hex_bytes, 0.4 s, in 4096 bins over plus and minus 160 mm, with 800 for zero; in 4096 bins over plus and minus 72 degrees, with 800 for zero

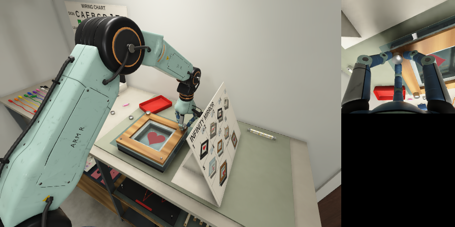R 76 508 574, 0 100 -1, -99 0 -15, 27, tips 0 -23 146, 19 10 147, -16 10 146. Base. Camera 1445, 2 61 79, 100 -3 0

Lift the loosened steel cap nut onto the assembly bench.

7F7802800802802D33D0E80080C801800800800800800800800800800
